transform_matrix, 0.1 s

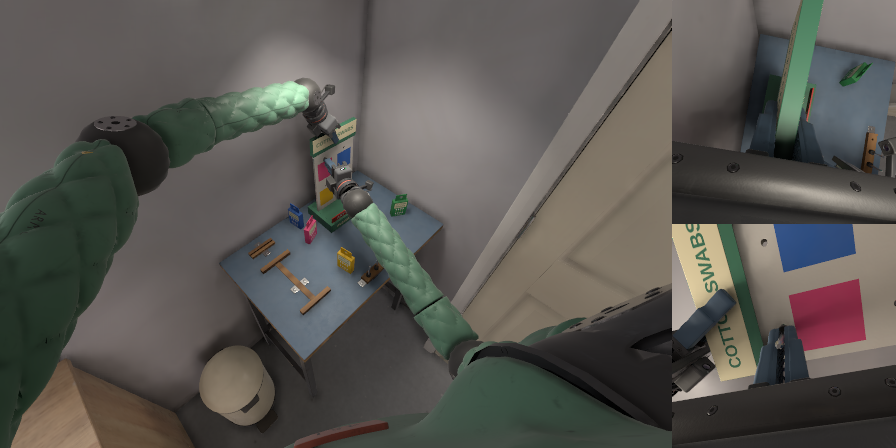R 894 -327 1046, 100 4 0, 0 0 -100, 4. L 944 -362 1106, 19 -46 -87, -94 -34 -3, 15. Base. Head -23 49. Camera 133 -35 1694, 60 -25 -76, -39 -92 0
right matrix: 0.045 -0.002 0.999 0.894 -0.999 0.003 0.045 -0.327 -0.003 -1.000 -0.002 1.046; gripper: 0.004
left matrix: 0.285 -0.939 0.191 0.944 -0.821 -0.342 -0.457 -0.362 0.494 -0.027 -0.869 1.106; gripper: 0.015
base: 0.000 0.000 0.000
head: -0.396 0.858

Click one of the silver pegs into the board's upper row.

right matrix: 0.047 -0.003 0.999 0.898 -0.999 0.004 0.047 -0.327 -0.004 -1.000 -0.003 1.045; gripper: 0.000
left matrix: 0.295 -0.941 0.168 0.937 -0.819 -0.340 -0.462 -0.366 0.492 -0.001 -0.871 1.097; gripper: 0.000
